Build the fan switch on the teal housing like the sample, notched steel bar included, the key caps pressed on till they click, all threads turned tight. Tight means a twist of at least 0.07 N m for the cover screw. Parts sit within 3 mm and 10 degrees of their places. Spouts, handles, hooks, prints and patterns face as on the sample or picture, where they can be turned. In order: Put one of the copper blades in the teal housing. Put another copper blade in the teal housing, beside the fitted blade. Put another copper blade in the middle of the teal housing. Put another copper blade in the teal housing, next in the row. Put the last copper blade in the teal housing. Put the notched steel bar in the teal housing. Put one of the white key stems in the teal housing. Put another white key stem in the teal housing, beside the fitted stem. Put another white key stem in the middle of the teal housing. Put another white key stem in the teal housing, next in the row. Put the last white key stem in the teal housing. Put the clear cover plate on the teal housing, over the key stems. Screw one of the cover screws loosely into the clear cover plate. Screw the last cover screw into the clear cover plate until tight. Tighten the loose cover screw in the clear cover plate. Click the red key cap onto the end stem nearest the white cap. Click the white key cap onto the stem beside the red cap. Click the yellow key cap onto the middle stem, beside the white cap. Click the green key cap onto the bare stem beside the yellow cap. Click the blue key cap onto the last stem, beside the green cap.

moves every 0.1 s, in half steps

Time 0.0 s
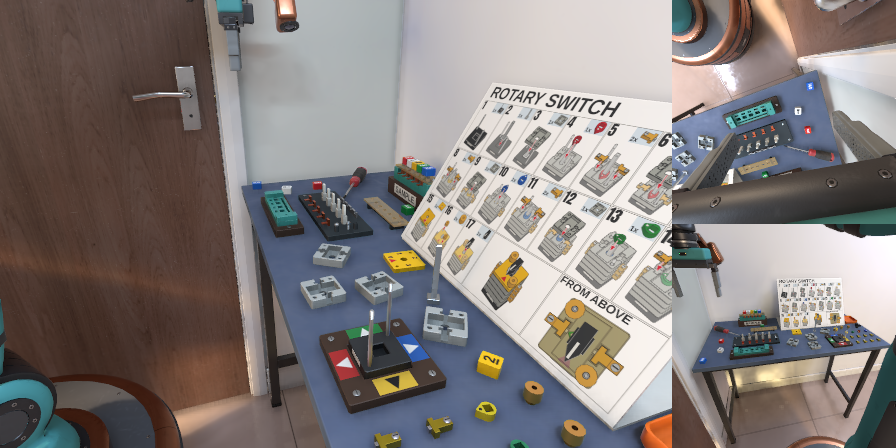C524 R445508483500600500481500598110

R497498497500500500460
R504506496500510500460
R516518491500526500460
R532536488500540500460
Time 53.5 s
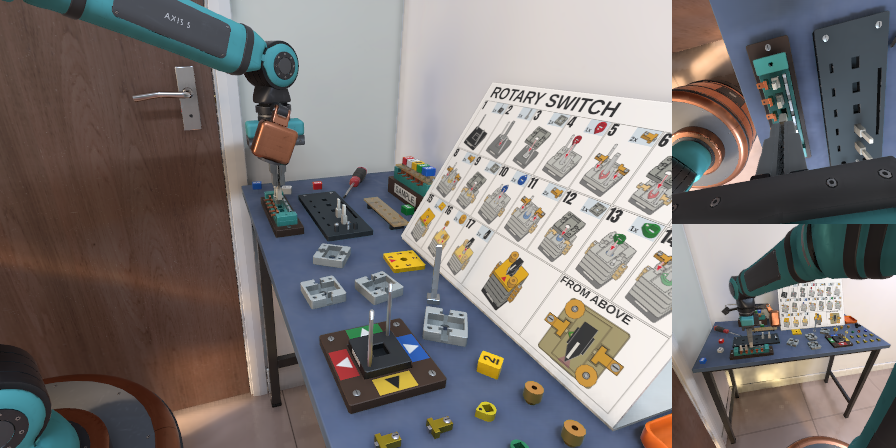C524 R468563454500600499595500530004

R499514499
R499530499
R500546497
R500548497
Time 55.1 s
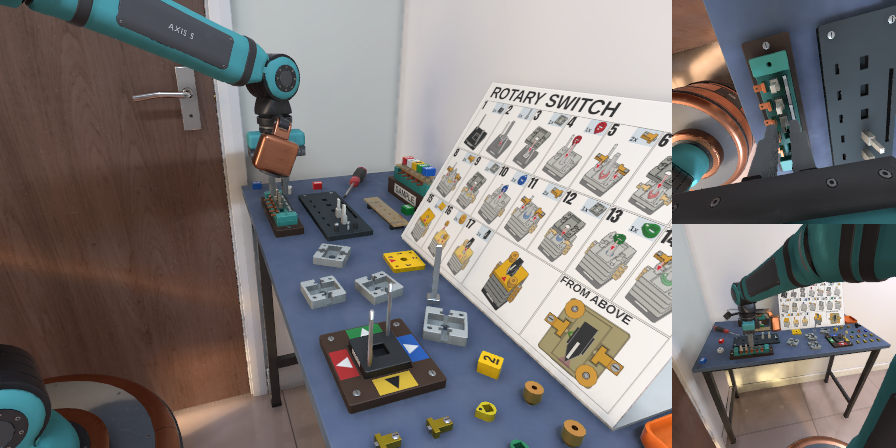C524 R468567454500600500595500530015

R566468487
R593488481
R607494479
R612498475
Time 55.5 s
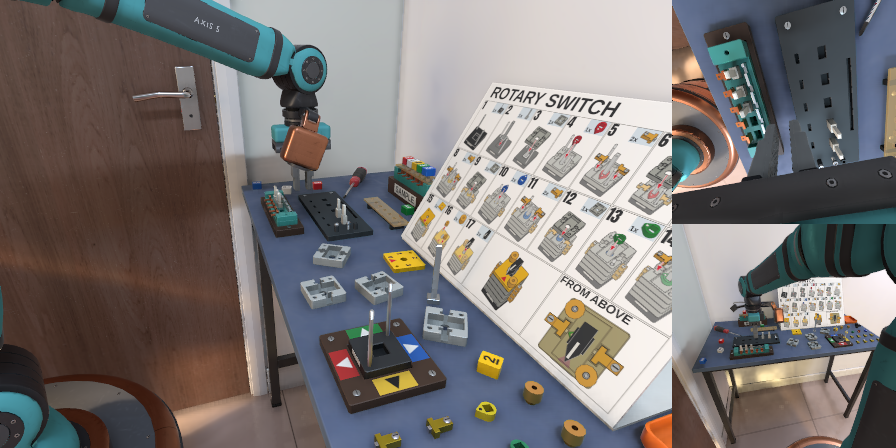C524 R483565452499600500595501531015

R612498475
R593502479
R570504483
R540504491
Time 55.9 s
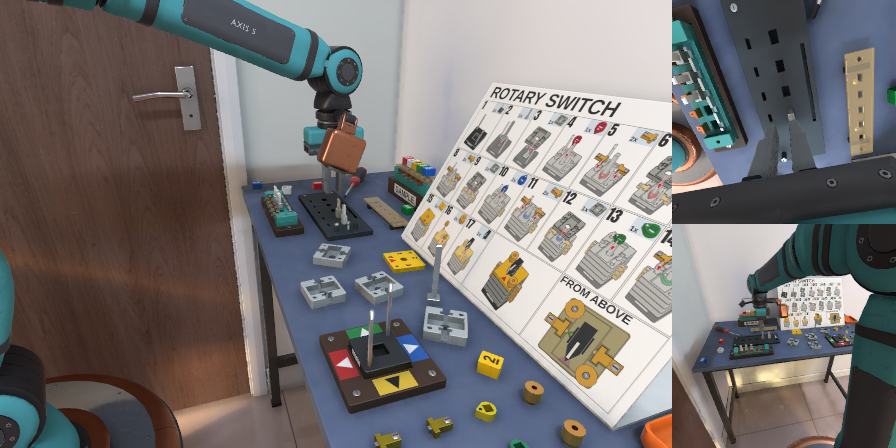C524 R498566449499600500595501531015

R519500494
hold
hold
hold
R499508499
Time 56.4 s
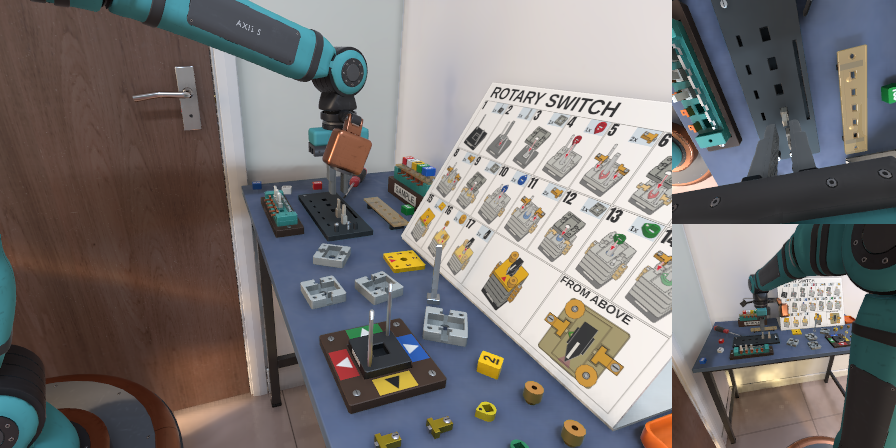C524 R499566448500600500595500530015

R501520499499498499500
R501532499
R500536500
R499528499501500499500
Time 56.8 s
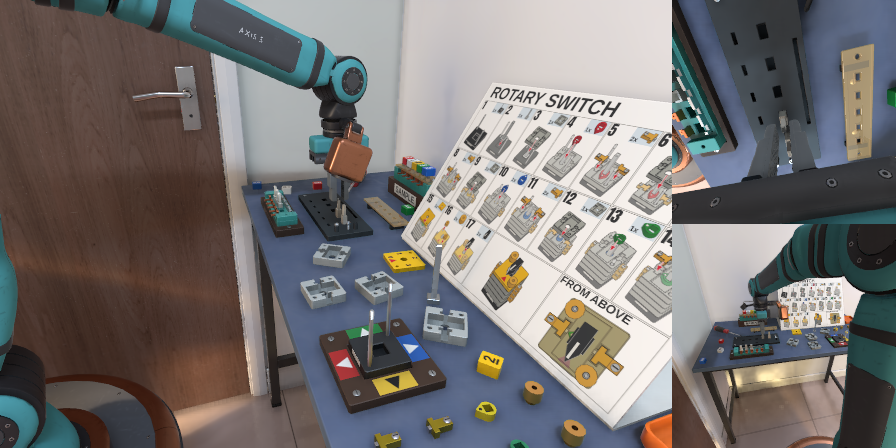C524 R500570448500600499595500531015

R497518497
hold
hold
hold
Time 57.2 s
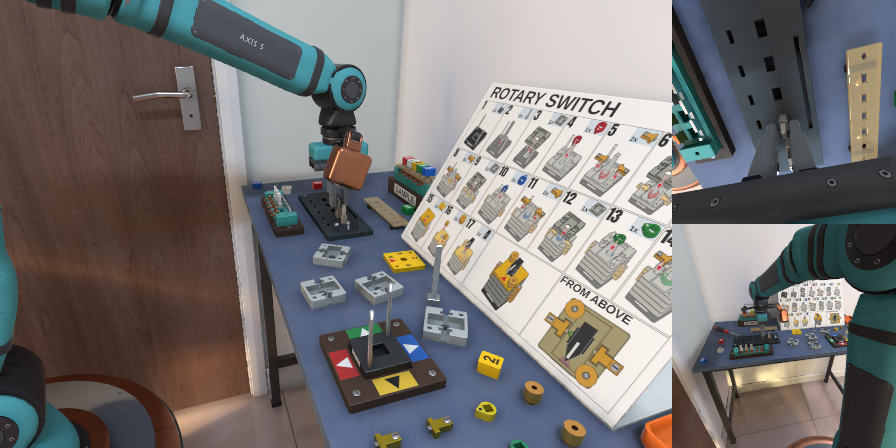C524 R500573448500600500595500531015

R499496499500500500485
hold
hold
hold
R499494499
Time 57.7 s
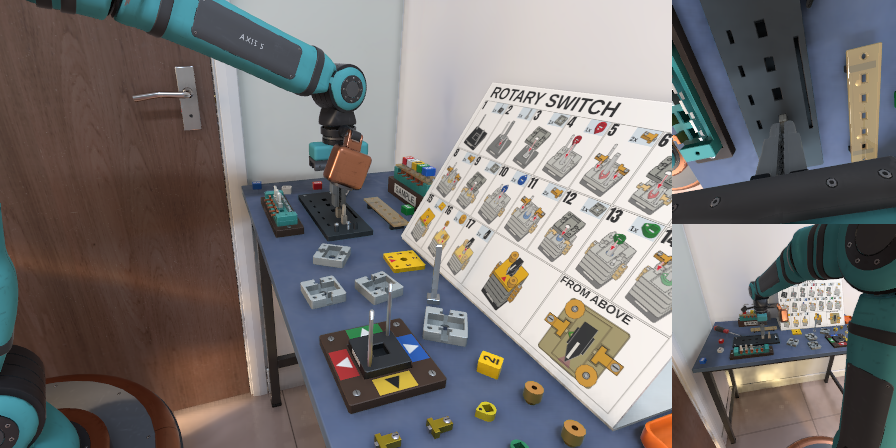C524 R500573448500600500595500531004

R499474499
R496452498
R473440497
R446440497
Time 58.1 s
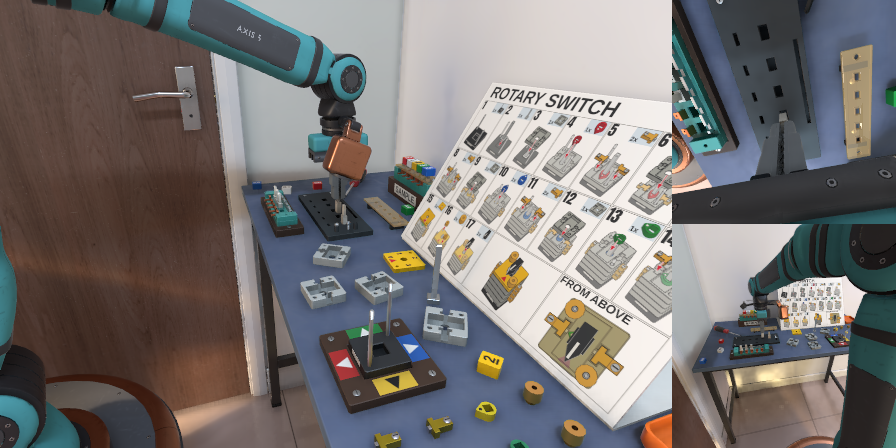C524 R499567448500600500595500531004

R416456499
R398474500
R385490500
R385496497
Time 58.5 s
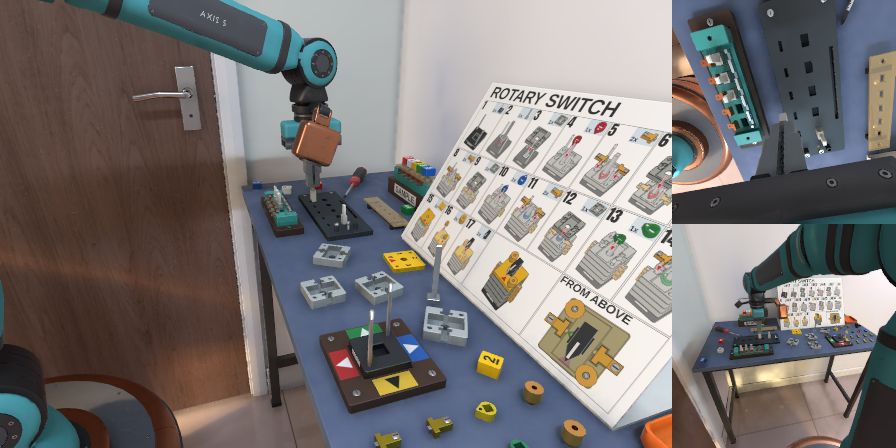C524 R484562449501600500595499531004

R402502498
R425504497
R455504497
R477502499
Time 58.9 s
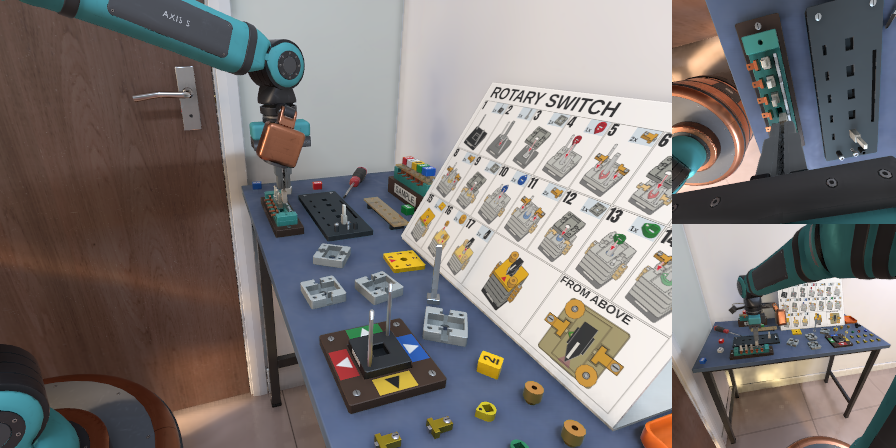C524 R471563448501600500595499531004

hold
hold
hold
R499514499500502500500
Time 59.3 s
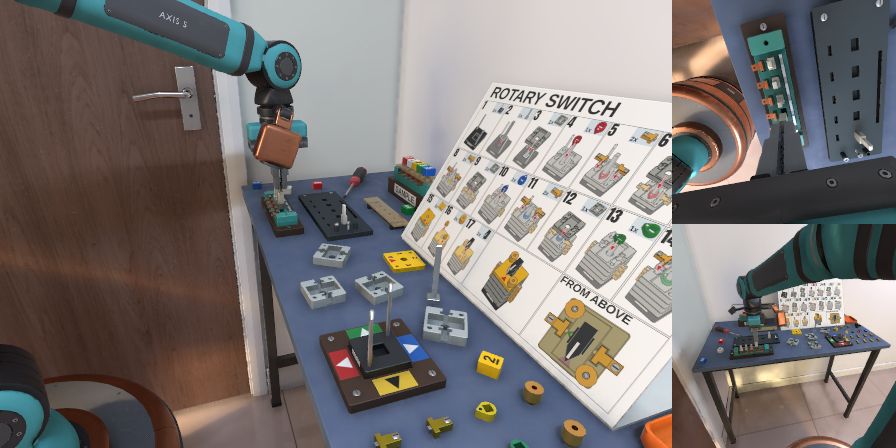C524 R470563449500600500595500531004

R499530499
R499546499
R499546499
R499534499
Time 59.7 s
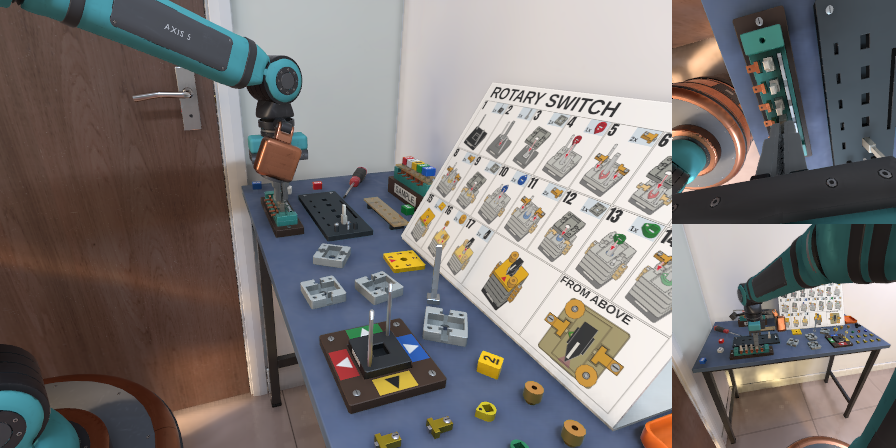C524 R470570449500600500595500530004

hold
hold
hold
R499502499500500500511
hold
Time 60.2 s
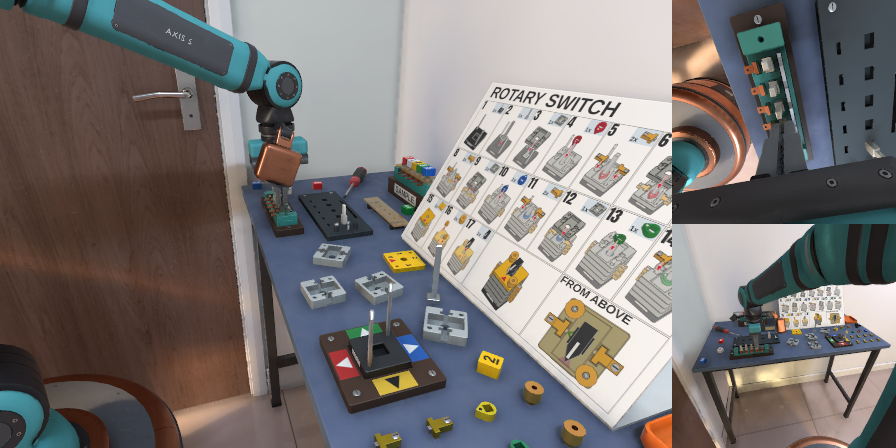C524 R470572449500600500595500530008

hold
hold
R497492497
R499468499
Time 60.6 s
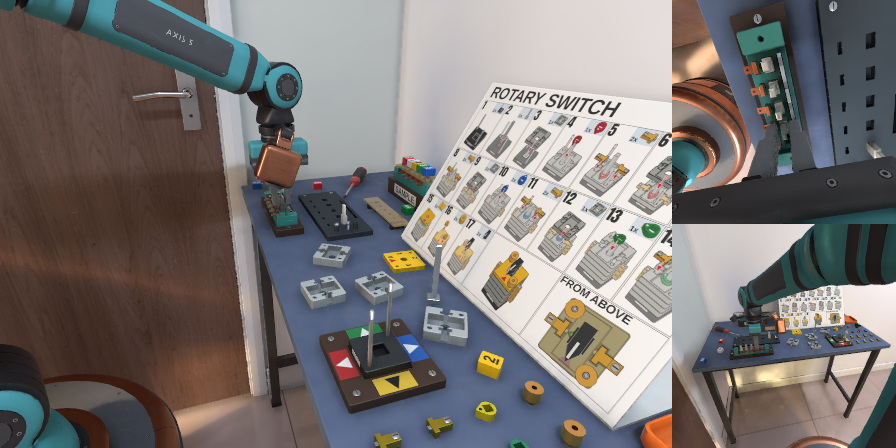C524 R469572449500600500595500530015

R504446496
R533450489
R566468478
R597488473
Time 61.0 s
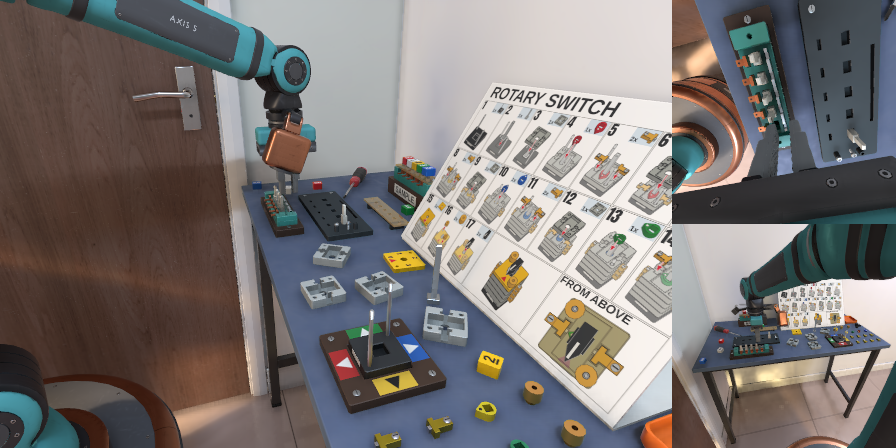C524 R476565447500600500595500530015

R611496468
R615498467
R614498466
R597502470
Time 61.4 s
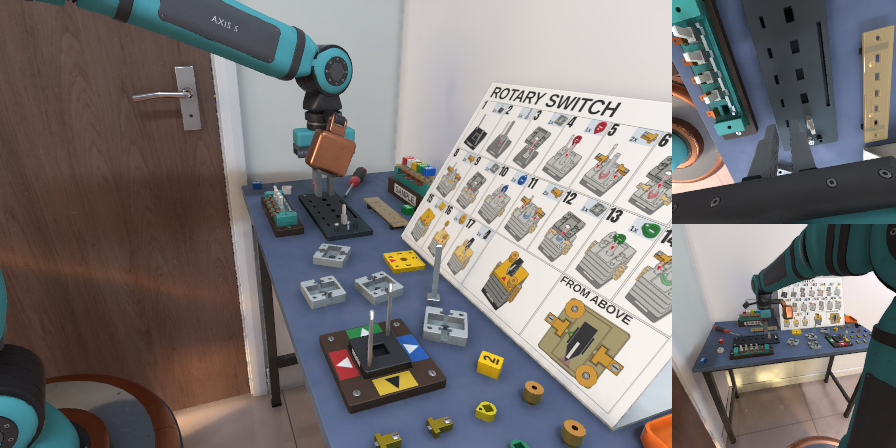C524 R495565442500600500595500530015

R574504477
R542504487
hold
R504498496
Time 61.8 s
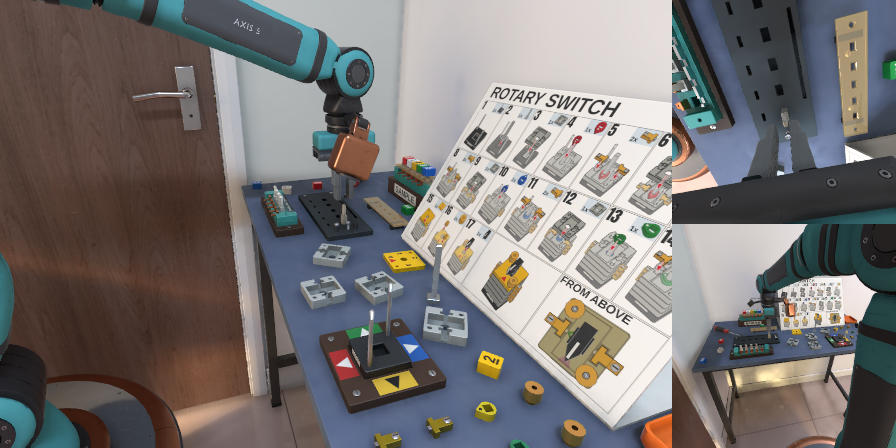C524 R502566440500600500595500530015

hold
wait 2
R499508499
R501520499
R501532499500498500500
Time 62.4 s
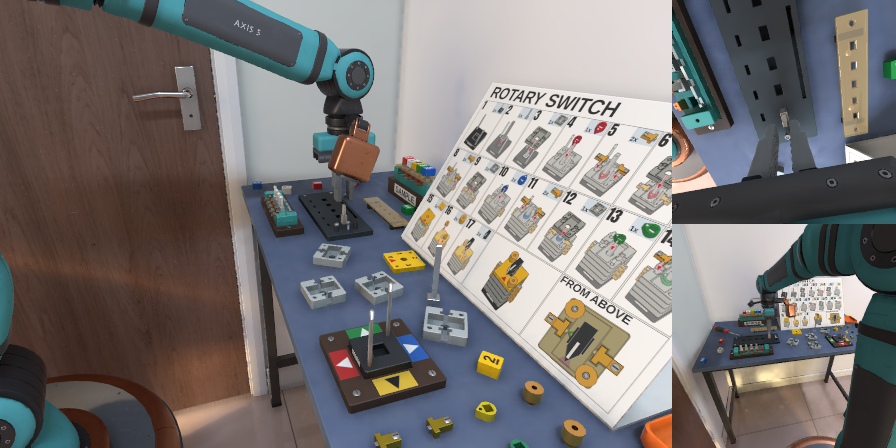C524 R502567440500600500595500530015

R501536499
R499528499
R499516499
R499506499
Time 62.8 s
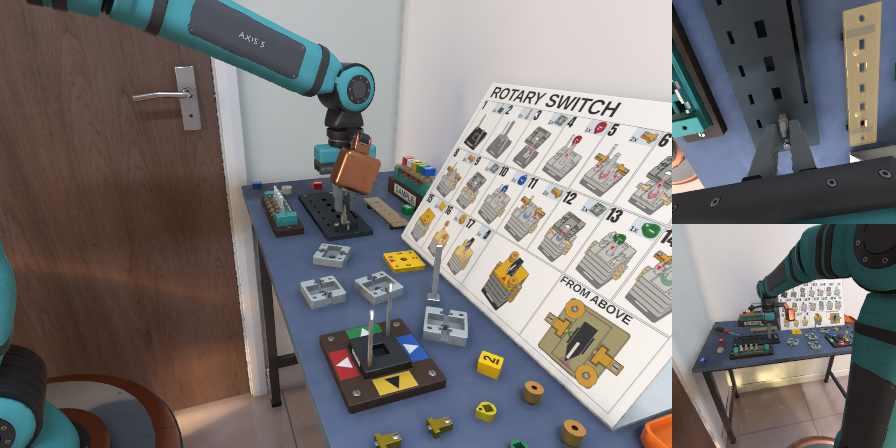C524 R502572440500600500595500531015

hold
hold
R497498497500500500485
hold
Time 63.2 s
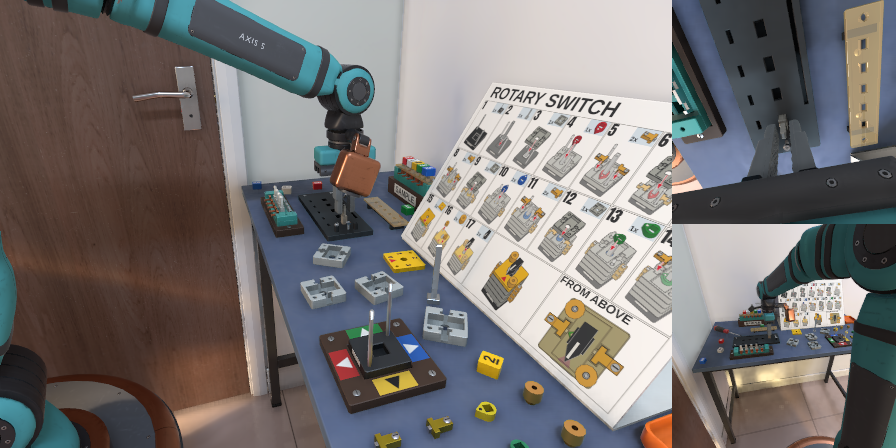C524 R502573440500600500595500531005

hold
hold
R499494499
R499474499
R494452500
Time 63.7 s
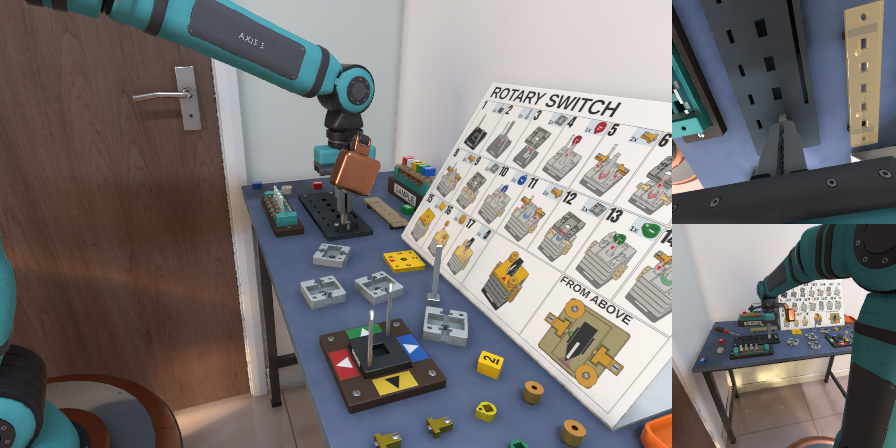C524 R502572440500600500595500531004

R473438503
R446440505
R415456506
R393474509
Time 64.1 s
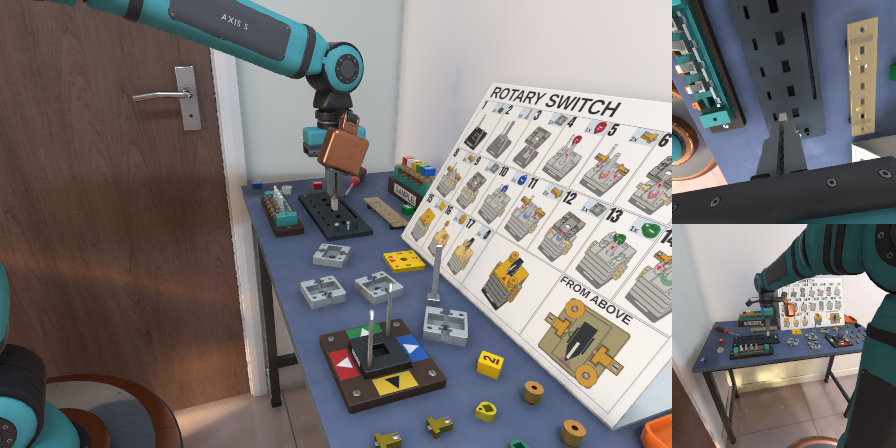C524 R496563441500600500595500531004

R383490510
R382498509
R399502507
R422504505501502501500
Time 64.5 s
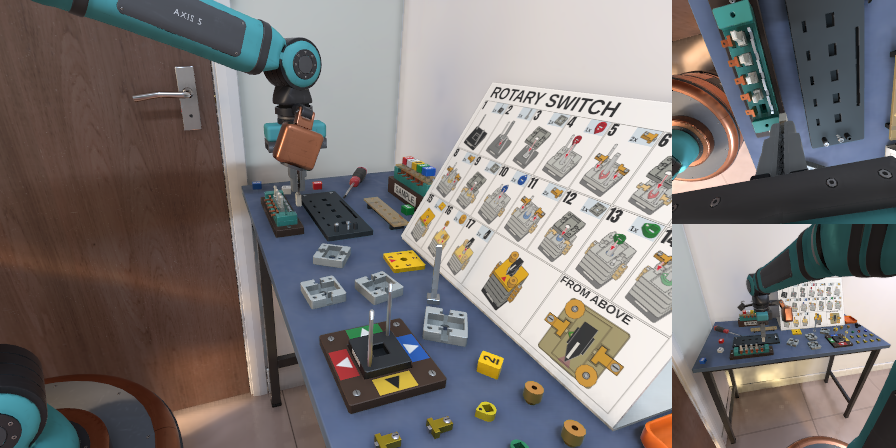C524 R477562442501600500595499531004

R454504503
R477502501
hold
hold
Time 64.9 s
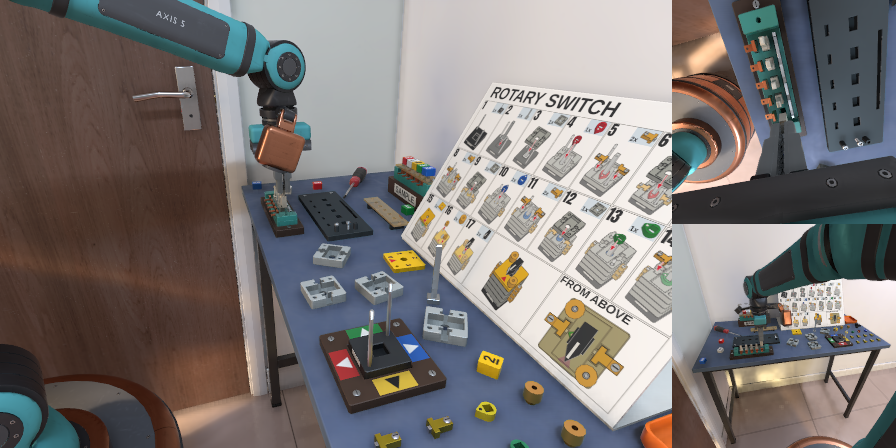C524 R472563443500600500595500530004

hold
R497514497
R497530497
R497546497
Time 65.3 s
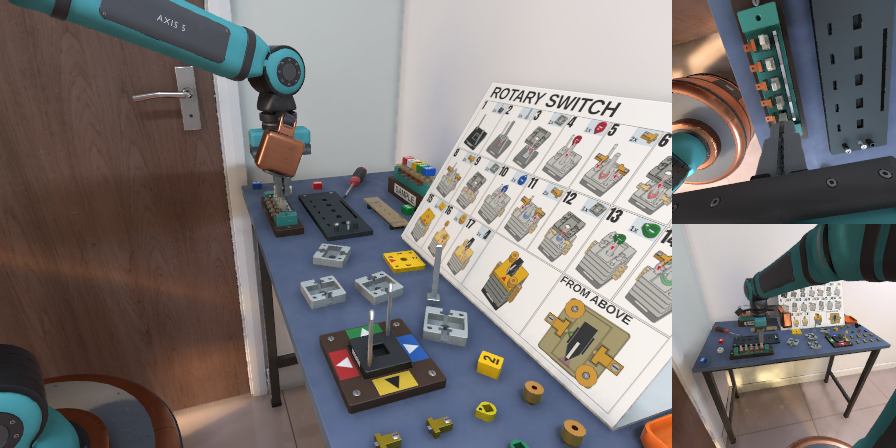C524 R471566443500600500595500530004

R499548499
R499534499
hold
hold
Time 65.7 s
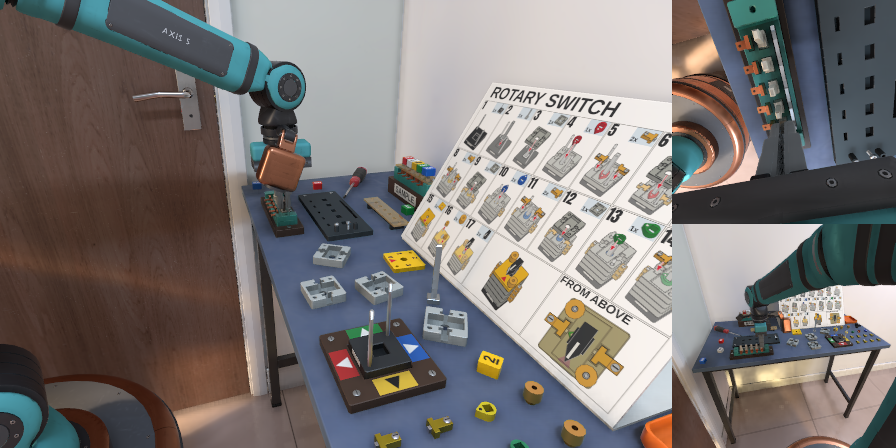C524 R471572443500600500595500530004

hold
R499500499500500500514
hold
hold
